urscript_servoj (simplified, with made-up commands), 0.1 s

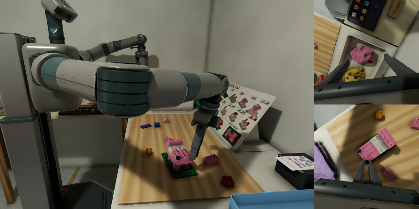R joints 89 62 -93 93 -84 96 -102, 555 -451 87, -21 0 -98, 71 69 -15, 15. L joints 121 67 -104 99 -76 103 -128, 539 479 291, 0 0 -100, -35 94 0, 128. Torso joints 637. Base. Camera 279 -931 429, 26 92 -28, 96 -27 2
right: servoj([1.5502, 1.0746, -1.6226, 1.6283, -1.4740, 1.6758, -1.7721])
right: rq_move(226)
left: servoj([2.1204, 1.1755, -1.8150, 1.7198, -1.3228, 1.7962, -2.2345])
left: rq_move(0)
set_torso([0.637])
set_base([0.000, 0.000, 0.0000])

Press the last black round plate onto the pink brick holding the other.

right: servoj([1.5474, 1.0827, -1.6229, 1.6442, -1.4744, 1.6713, -1.7640])
right: rq_move(255)
set_base([0.000, 0.000, -0.0001])
